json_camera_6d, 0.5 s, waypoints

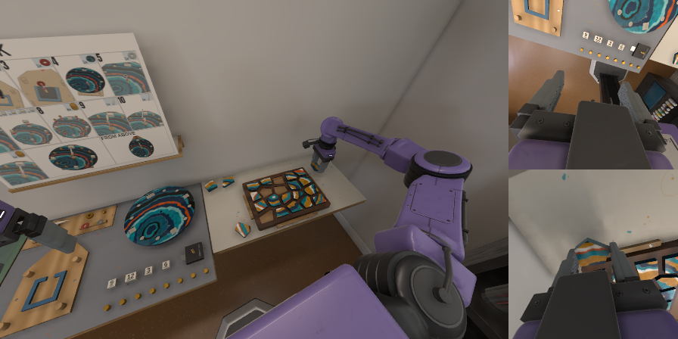R 303 -18 807, 0 68 73, 24 71 -66, 54. L -388 152 294, 0 69 72, 90 -31 30, 94. Base. Camera 630, 0 -69 -72
{"right": {"position": [0.303, -0.018, 0.807], "rotation": [0.970, -0.176, 0.165, 0.241, 0.707, -0.664], "gripper": 0.054}, "left": {"position": [-0.388, 0.152, 0.294], "rotation": [-0.431, -0.654, 0.622, 0.903, -0.312, 0.297], "gripper": 0.094}, "base": [0.000, 0.000, 0.000]}

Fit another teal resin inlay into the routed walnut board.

{"right": {"position": [0.182, 0.020, 0.761], "rotation": [0.393, -0.670, 0.631, 0.920, 0.285, -0.270], "gripper": 0.045}, "left": {"position": [-0.388, 0.152, 0.294], "rotation": [-0.431, -0.654, 0.621, 0.903, -0.312, 0.297], "gripper": 0.094}, "base": [0.000, 0.000, 0.001]}
